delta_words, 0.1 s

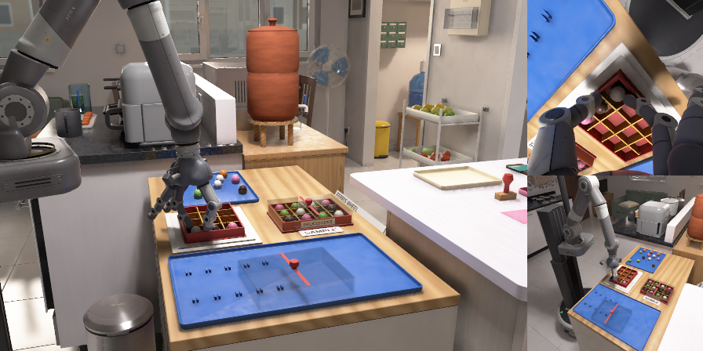R -179 476 1185, 7 100 -4, -86 8 50, 36, tips 0 -35 176, 30 125 157, 0 25 178, -30 125 157. Base. Camera 535, 0 29 96, 100 1 0

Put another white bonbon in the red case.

R up 11 away 17 open 2t500503500i500500499m500505500r500500499 B500500500
